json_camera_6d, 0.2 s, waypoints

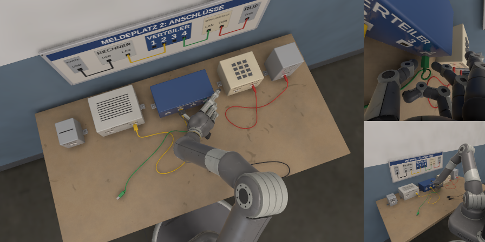R 114 -58 1211, 34 -60 73, 61 -46 -65, 30, tips 0 -26 181, 30 97 175, 0 26 177, -30 -25 119. Base. Camera 2025, 1 -24 -97
{"arm": {"position": [0.114, -0.058, 1.211], "rotation": [-0.720, -0.662, -0.208, 0.607, -0.455, -0.651], "gripper": 0.030, "thumb": [0.000, -0.026, 0.181], "index": [0.030, 0.097, 0.175], "middle": [0.000, 0.026, 0.177], "ring": [-0.030, -0.025, 0.119]}, "base": [0.000, 0.000, 0.000]}

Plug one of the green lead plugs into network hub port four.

{"arm": {"position": [0.117, -0.053, 1.208], "rotation": [-0.656, -0.687, -0.314, 0.719, -0.439, -0.539], "gripper": 0.029, "thumb": [0.000, -0.026, 0.181], "index": [0.030, 0.097, 0.175], "middle": [0.000, 0.026, 0.177], "ring": [-0.030, -0.025, 0.120]}, "base": [0.000, 0.000, -0.001]}
